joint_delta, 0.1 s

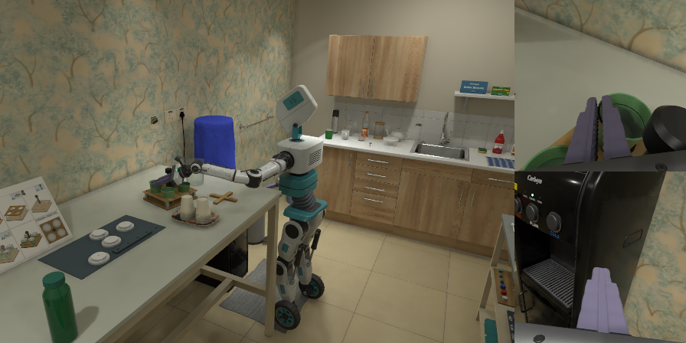R joints 55 61 -120 81 -115 -46 3, 487 -270 777, 72 64 -27, 66 -75 0, 0. L joints 94 97 -80 68 85 -37 -161, 476 835 1177, 79 46 -41, 59 -75 30, 7. Torso joints 395. Base. Camera -999 2051 1920, 52 -78 -34, -83 -56 2

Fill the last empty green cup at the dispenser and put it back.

R500500500500500500500501 L488505485505509524504514
